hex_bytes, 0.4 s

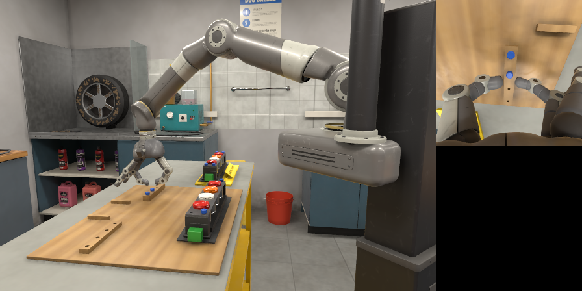R -251 314 1098, 5 100 -1, -99 5 16, 22, tips 0 -24 158, 30 125 157, 0 21 160, -30 125 157. Base. Camera 369, 0 15 99, 100 1 0

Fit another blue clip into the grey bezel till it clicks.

81381689F800800800DDF8008198008008008008007E77FF800800800800800800
